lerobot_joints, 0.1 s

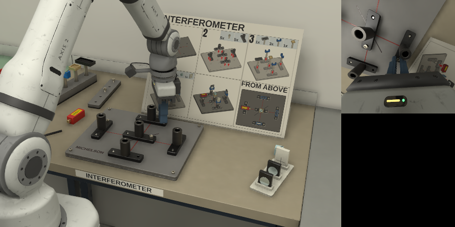R joints 16 33 108 0 39 48, 551 -144 35, 0 0 -100, 90 43 0, 9. Torso joints 491. Base. Camera -489 -426 670, 84 21 -50, 25 -97 1
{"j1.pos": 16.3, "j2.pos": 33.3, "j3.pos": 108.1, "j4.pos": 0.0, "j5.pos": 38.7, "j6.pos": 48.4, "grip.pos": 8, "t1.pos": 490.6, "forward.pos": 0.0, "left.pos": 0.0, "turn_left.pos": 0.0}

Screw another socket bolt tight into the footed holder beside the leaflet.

{"j1.pos": 16.4, "j2.pos": 33.4, "j3.pos": 108.0, "j4.pos": 0.1, "j5.pos": 38.7, "j6.pos": 78.9, "grip.pos": 0, "t1.pos": 490.6, "forward.pos": 0.0, "left.pos": 0.0, "turn_left.pos": 0.0}
